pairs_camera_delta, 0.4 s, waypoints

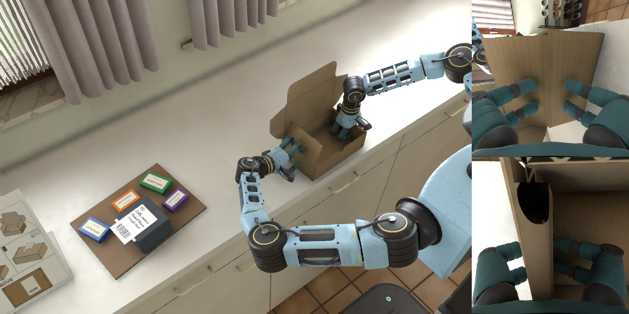R 390 -73 1520, 7 63 77, -80 50 -33, 6, tips 19 -12 108, 19 10 107, -19 10 107, -19 -11 107. L 205 -13 1381, 78 -26 57, -20 77 61, 34, tips 19 25 109, 19 -25 109, -19 -25 109, -19 25 110. Base. Camera 1119, -5 -65 -76

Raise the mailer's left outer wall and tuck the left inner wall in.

R: position x=+0 y=+4 z=+4 rotation rx=-0.3 ry=+0.0 rz=-0.1 grip=-2 thumb thumb_x=+0 thumb_y=+2 thumb_z=-1 index index_x=+0 index_y=+0 index_z=-1 middle middle_x=+0 middle_y=-2 middle_z=-1 ring ring_x=+0 ring_y=+3 ring_z=-2 | L: position x=+10 y=+3 z=+16 rotation rx=-12.3 ry=-12.3 rz=+11.4 grip=+1 thumb thumb_x=+0 thumb_y=+0 thumb_z=+0 index index_x=+0 index_y=+0 index_z=+0 middle middle_x=+0 middle_y=-3 middle_z=+2 ring ring_x=+0 ring_y=+1 ring_z=+0 | base forward=+0 left=+0 turn_left=+0.0
